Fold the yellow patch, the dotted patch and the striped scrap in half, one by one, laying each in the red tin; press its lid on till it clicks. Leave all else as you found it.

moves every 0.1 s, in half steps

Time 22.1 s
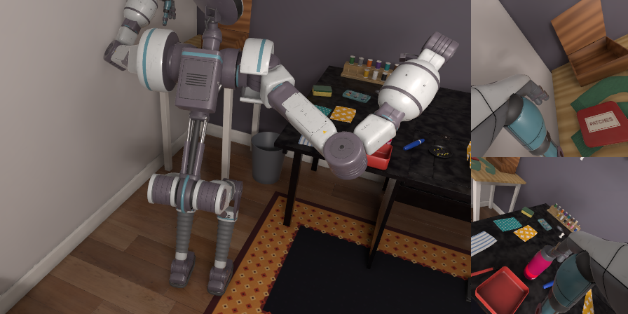C534 R660651579500600500517500599119t521486652i530630654m506630655e590663496 L413660819500600499482499402119t521513652i530370654m506370654e367676715

hold
B498500497
B494500490
B488500480
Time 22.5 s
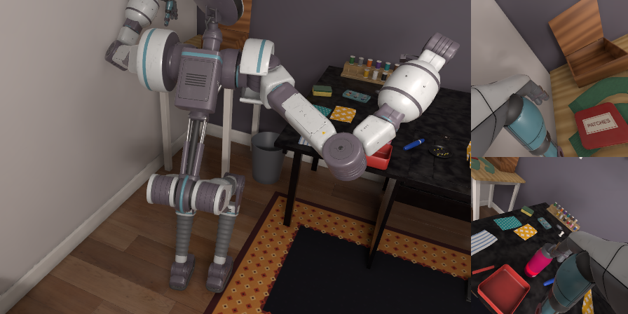C534 R660651574500600500519500598119t521486652i530630654m506630655e588663493 L418661819500600499480499402119t521513652i530370654m506370654e368676716

B481500469
B475501459
B470501451
B466502443
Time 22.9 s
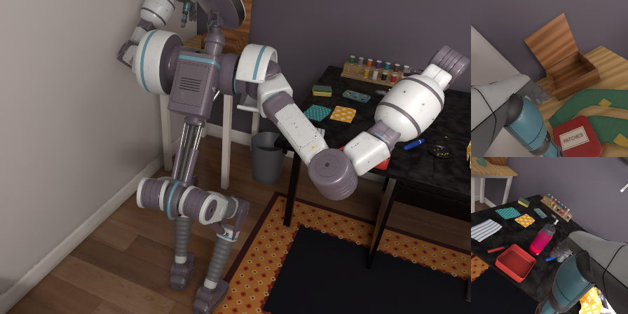C534 R655652539500600500531500595119t521486652i530630654m506630655e575663471 L446660813500600499468499405119t521513652i530370654m506370654e382676717

B462502436
B458502430
B455502426
B453503422
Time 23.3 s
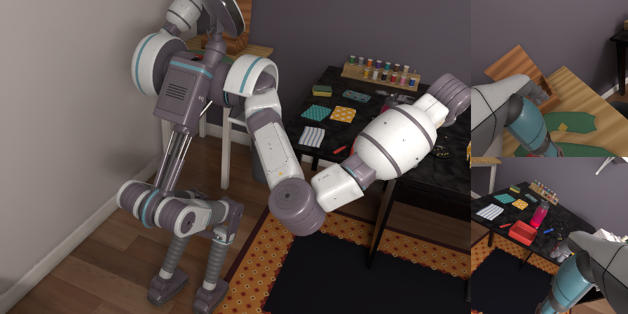C534 R636652485500600500551500586119t521486652i530630654m506630655e546663436 L490660796499600499448499414119t521513652i530370654m506370654e407676716

B451504419
B451504418
B452503420
B453503422
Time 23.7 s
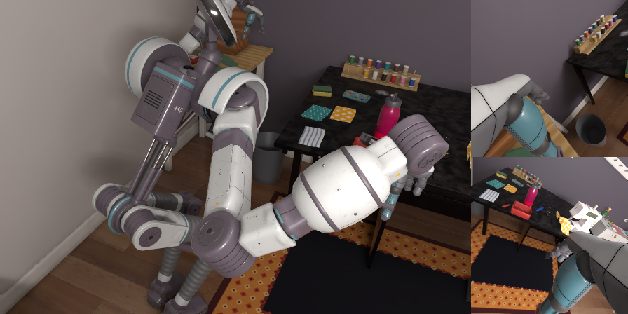C534 R602652429501600500570499571119t521486652i530630654m506630655e502663404 L535660766499600499429499429119t521513652i530370654m506370654e435676709

B454503424
B457503428
B461502435
B465501442
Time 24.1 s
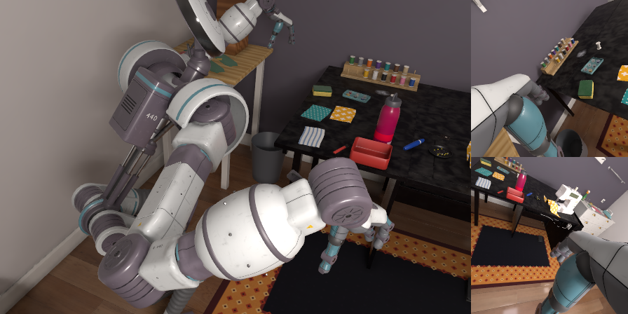C534 R562651388501600500583499555119t521486652i530630654m506630655e458663384 L566660733499600500416499445119t521513652i530370654m506370654e458676697

B470501449
B475501458
B480501467
B486500477
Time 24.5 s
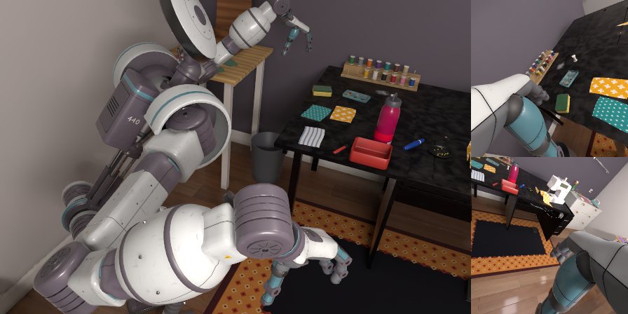C534 R536651370501600500589499545119t521486652i530630654m506630655e429663377 L581660711499600500410499456119t521513652i530370654m506370654e470676687

B493500487
hold
hold
hold
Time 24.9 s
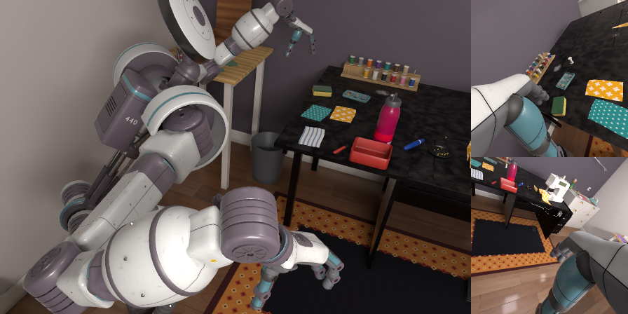C534 R533651368501600500590500544119t521486652i530630654m506630655e424663377 L583661709499600500410499457119t521513652i530370654m506370654e472676686

hold
hold
hold
hold
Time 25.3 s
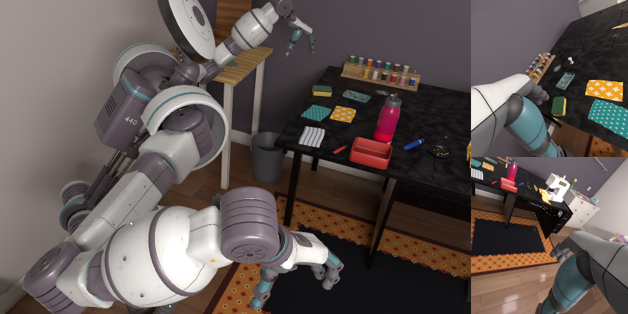C534 R533651368500600500590500544119t521486652i530630654m506630655e424663377 L583660709499600500410499457119t521513652i530370654m506370654e472676686

hold
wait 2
Lm500501500
Li498500500m500515501
Li495500500m500553484
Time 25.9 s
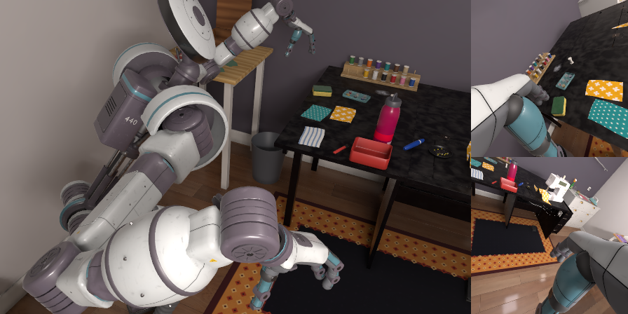C534 R533651368500600500590500544119t521486652i530630654m506630655e424663377 L583660709499600500410499457119t521514652i529370654m506374655e472676686

Li493500499m502570455
Li494500499m503554446
Lm502522460
Lm501505483
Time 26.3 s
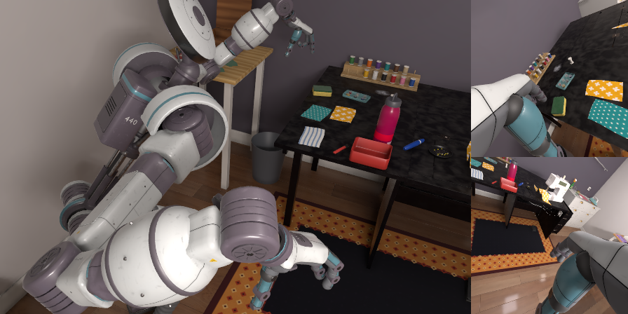C534 R533651368500600500590500544119t521486652i530630654m506630655e424663377 L583660709499600500410499457086t521514652i522371653m508445602e472676686

Lm500502492
Lm500500495
Lm500500496
hold
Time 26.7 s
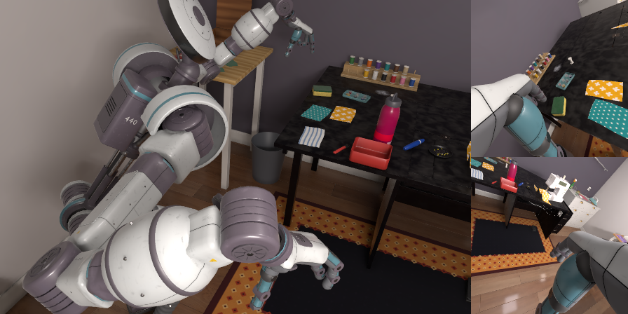C534 R533651368500600500590500544119t521486652i530630654m506630655e424663377 L583660709499600500410499457085t521514652i522371653m508446593e472676686

hold
L521514490500492500500t500497501i500511502
L544530478500484500500t500493501i500514502
L568548463500476500500t500490501i500515501
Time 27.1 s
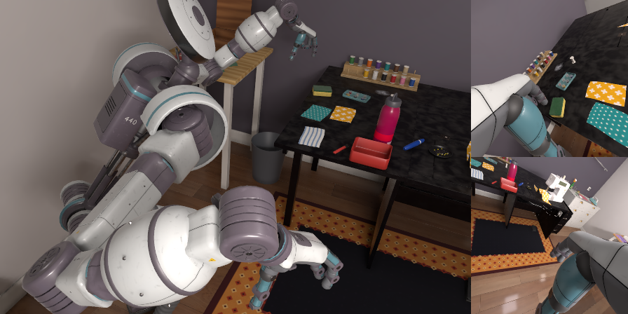C534 R533651368501600500590500544119t521486652i530630654m506630655e424663377 L589664706499600499413499450074t522509653i522383654m508446593e475677684

L582554457500470500500t500489500i500511500
L592556451502466499500t500490500i500511500
L596550450502464499500t500490500i500511500
L598546449503462500500t500490500i500511500
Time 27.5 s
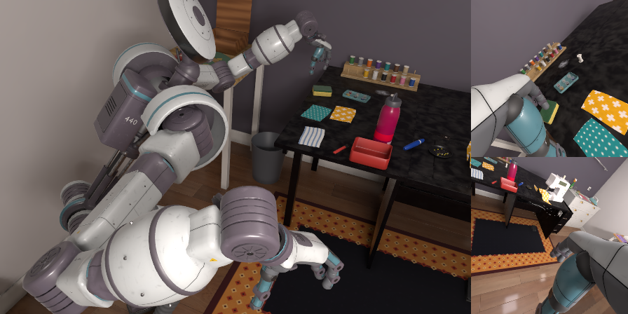C534 R533651368500600500590500544119t521486652i530630654m506630655e424663377 L608676695499600499429499430054t522496653i522397654m508446593e490681674

L599544447503462500500t500489500i500511500
L599546447502462499500t500489500i500505500
L596548450502464499500t500488500i500504500e584486432
L585560455504468499500t500497500i500504500e571490435
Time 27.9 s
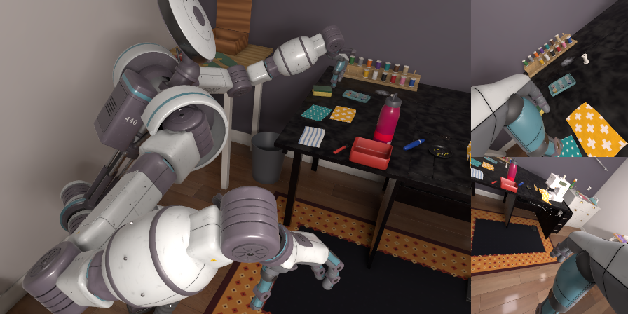C534 R533652368500600500590500544119t521486652i530630654m506630655e424663377 L629686684499600499450499413036t522482653i522405654m508446593e509679660

L571570461504474499500t501487499i502517498m500500497
L552568472502482499500t499500500i499500500m500499500
L534554484502490499500t499498500m500500501
L516530494
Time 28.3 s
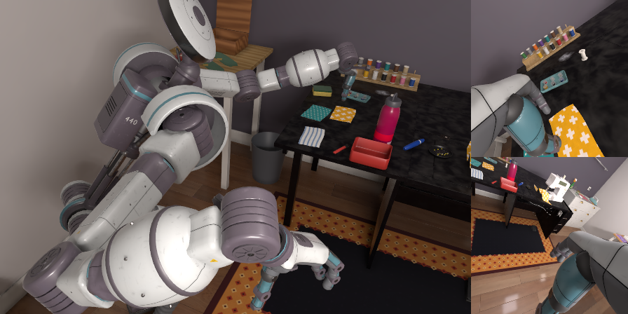C534 R533652368500600500590500544119t521486652i530630654m506630655e424663377 L639699679499600500461500408032t521479653i522407654m508446593e518679649

hold
hold
hold
L499504498
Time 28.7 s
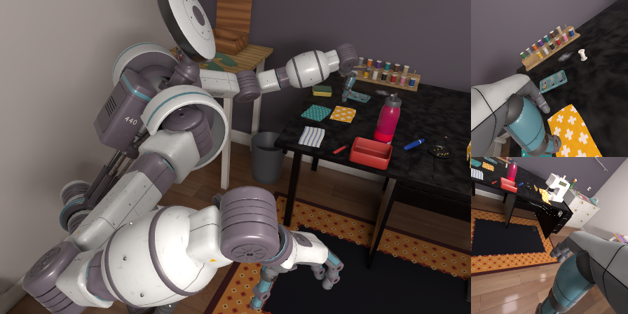C534 R533651368500600500590500544119t521486652i530630654m506630655e424663377 L639699679500600500461500408033t521479653i521406654m508446593e518680649

L500522497
L502544493
L504564492
L504572492502502499500
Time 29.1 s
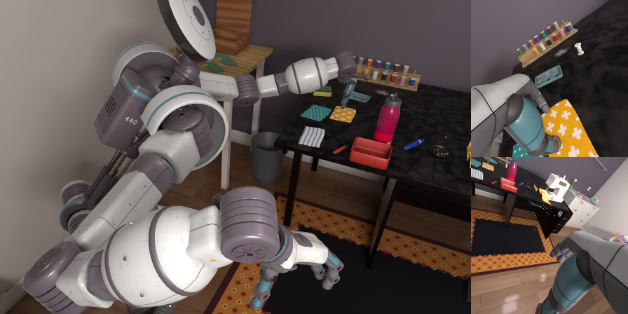C534 R533651368500600500590500544119t521486652i530630654m506630655e424663377 L640709677500600500460500408033t521479653i521406654m508446593e518684647

L502564496
L500542500
L500518500
hold
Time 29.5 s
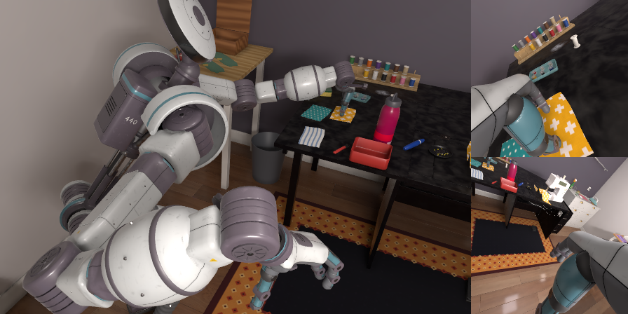C534 R533651368500600500590500544119t521486652i530630654m506630655e424663377 L640717677500600501460501408033t521479653i521406654m508446593e516689646

L500502500
L500504500
L500504500
hold
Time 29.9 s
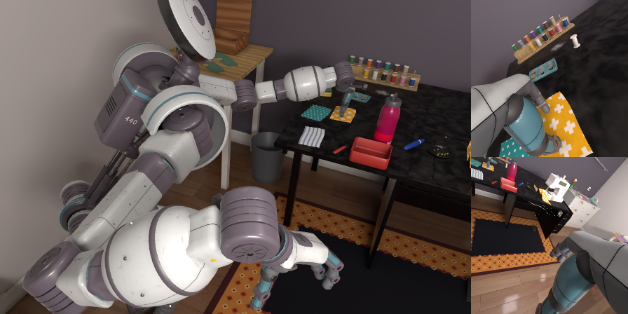C534 R533651368500600500590500544119t521486652i530630654m506630655e424663377 L640718677500600501460501408033t521479653i521406654m508446593e516689646

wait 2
L500502500
L500504500
L500504500
L500504500
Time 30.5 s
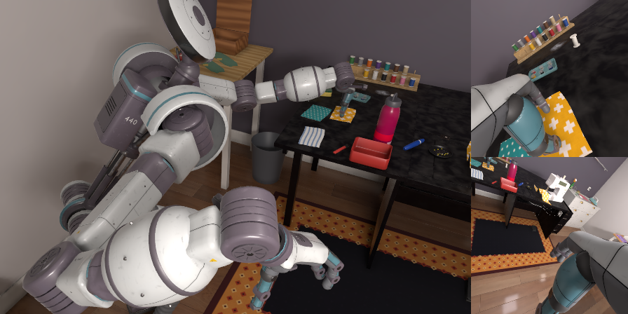C534 R533651368500600500590500544119t521486652i530630654m506630655e424663377 L640718677500600501460501408033t521479653i521406654m508446593e516690646

L500504500
hold
hold
Lt501499500
L500504500
hold
hold
L500506500
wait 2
L501506502500500500500
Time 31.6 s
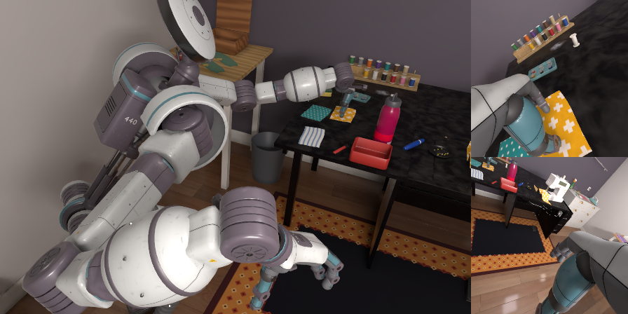C534 R533651368501600500590500544119t521486652i530630654m506630655e424663377 L640719677500600500460500408032t521478653i521406654m508446593e516690646

Lt501500501
hold
hold
L500506500
L500506500500500500500
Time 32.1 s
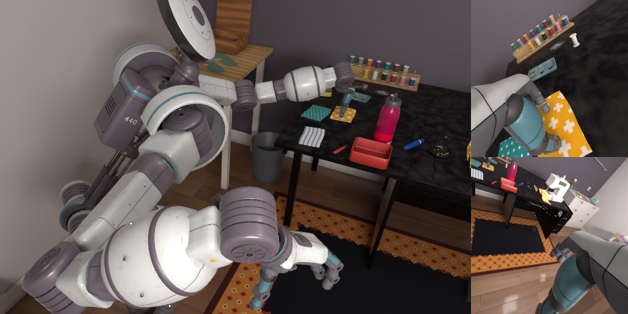C534 R533651368501600500590500544119t521486652i530630654m506630655e424663377 L640718677500600500460500409032t521478654i521406654m508446593e516689646

hold
L500506500500500500500t501500500
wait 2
L500504500500500500500t501500499
L501506502498500501500
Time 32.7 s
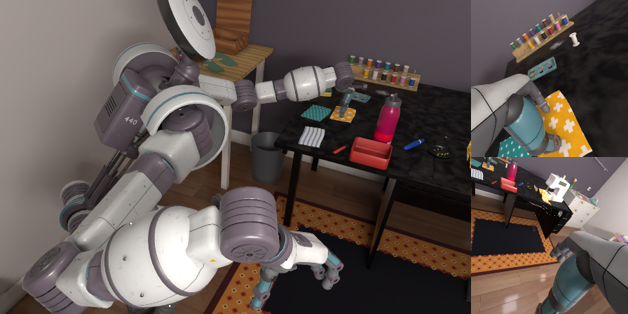C534 R533651368501600500590500544119t521486652i530630654m506630655e424663377 L640719677500600499460499409032t522478653i521406654m508446593e516689646

hold
Lt500501500
Lt499501500
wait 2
Lt499497500i500503500
L500504500500500500500t500495500i501504500
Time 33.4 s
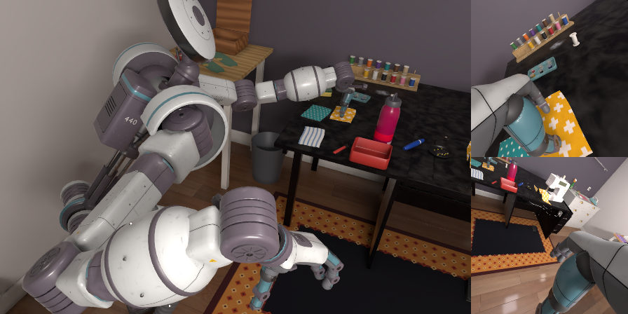C534 R533651368501600500590500544119t521486652i530630654m506630655e424663377 L640719677500600499460499408031t521478653i521406654m508446593e516689646

hold
Lt500496500i500504500
L502506499i500504500
Lt500497500i500504500
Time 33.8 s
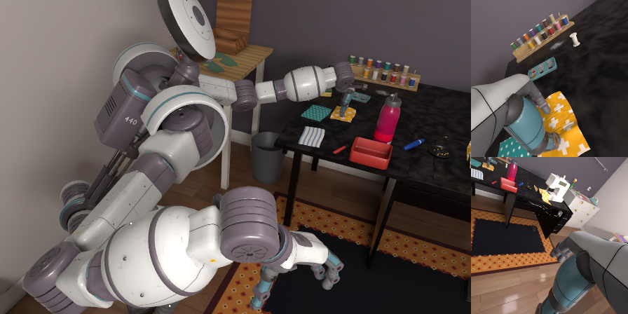C534 R533651368501600500590500544119t521486652i530630654m506630655e424663377 L640719677500600499460499408025t521473653i522409655m508446593e516689646

Lt500497500i500504500
Lt500497500i501505500
L499504498t500497500
L499506498t500497500i501505500
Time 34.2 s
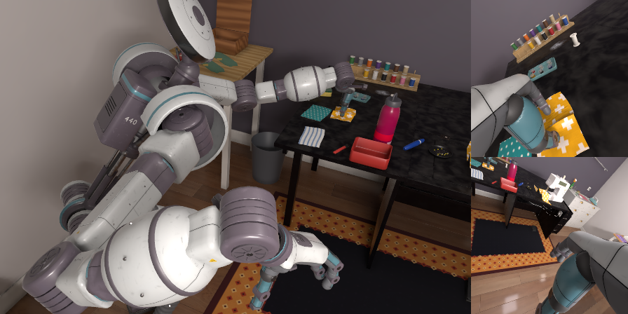C534 R533651368501600500590500544119t521486652i530630654m506630655e424663377 L640719677500600500460500408021t521470653i522412655m508446593e516689646

Lt500497500i500505500
Lt500497500i500505500
Lt500497500i501506500
Lt500497500i501506500
